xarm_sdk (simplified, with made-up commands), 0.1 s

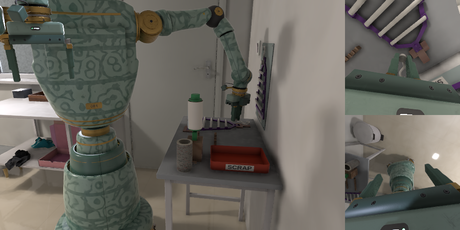R 427 -112 339, 0 0 -100, 0 -100 0, 110. L 165 638 58, -9 -2 -100, -16 99 -1, 18. Base. Camera 1089 -22 416, -90 33 -30, 35 94 -1
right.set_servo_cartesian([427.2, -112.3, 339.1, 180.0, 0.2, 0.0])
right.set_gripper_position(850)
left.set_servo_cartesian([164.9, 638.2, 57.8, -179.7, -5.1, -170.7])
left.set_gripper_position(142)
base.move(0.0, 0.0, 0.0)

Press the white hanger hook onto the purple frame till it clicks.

right.set_servo_cartesian([427.3, -112.4, 339.1, 179.9, 0.2, 0.0])
left.set_servo_cartesian([146.4, 651.5, 52.4, -179.8, -5.5, -156.8])
left.set_gripper_position(0)
